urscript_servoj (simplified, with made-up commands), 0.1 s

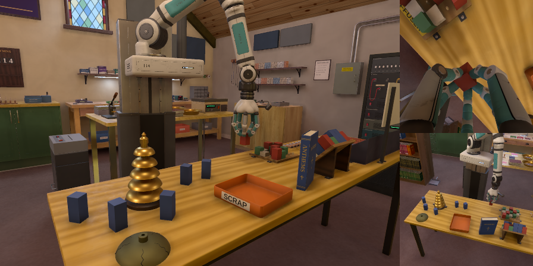R joints -52 48 117 0 15 126, 327 342 855, 0 -1 -100, 28 -96 1, 26, tips 0 -24 147, 21 -7 146, 9 17 145, -9 18 145, -21 -6 147. Torso joints 813. Camera 1189 -279 1055, -89 41 -19, 42 91 2
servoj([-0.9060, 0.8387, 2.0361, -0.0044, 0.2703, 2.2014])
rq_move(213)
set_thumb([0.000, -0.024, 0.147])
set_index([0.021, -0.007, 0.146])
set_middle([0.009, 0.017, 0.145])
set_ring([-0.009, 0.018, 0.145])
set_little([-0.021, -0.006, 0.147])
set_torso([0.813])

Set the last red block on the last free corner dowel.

servoj([-0.9772, 0.8812, 1.8978, -0.0077, 0.3640, 2.2867])
rq_move(237)
set_thumb([0.000, 0.000, 0.133])
set_index([-0.005, 0.001, 0.128])
set_middle([0.012, -0.007, 0.135])
set_ring([-0.012, -0.007, 0.134])
set_little([0.008, 0.003, 0.127])
